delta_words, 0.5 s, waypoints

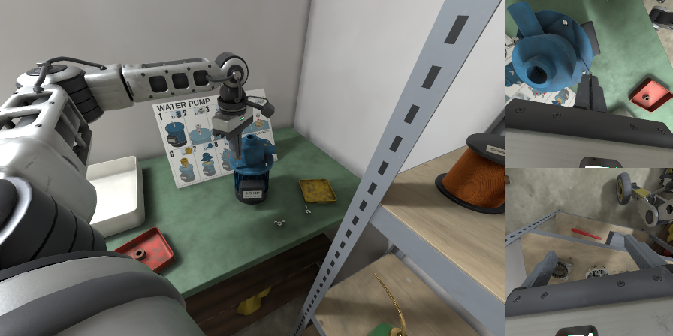R 338 473 -394, 0 100 0, -78 0 63, 110. L -45 311 451, 0 100 -1, -49 -1 -87, 2. Base. Head 39 39. Camera 519, 0 63 78, 100 0 0

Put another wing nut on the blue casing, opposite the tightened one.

R right 0 L down 2 away 9 cw 2 close 2 B500500500
